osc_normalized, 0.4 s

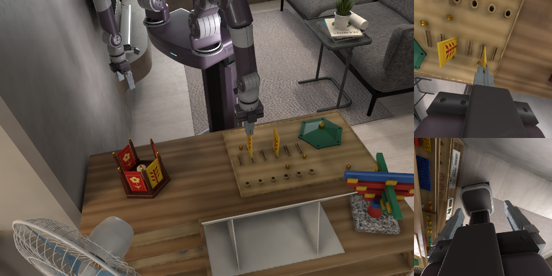R 329 -117 171, 0 -1 -100, 0 -100 1, 94. L 154 523 162, -1 1 -100, 88 -47 -1, 3. Base. Camera 769 1152 996, -40 -60 -70, -77 63 -10

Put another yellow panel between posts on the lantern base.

[0.000, -0.003, -0.001, 0.000, 0.000, 0.000, -1.00, 0.255, -0.413, 0.196, 0.009, -0.012, 0.356, 1.00, 0.000, 0.000, 0.000]
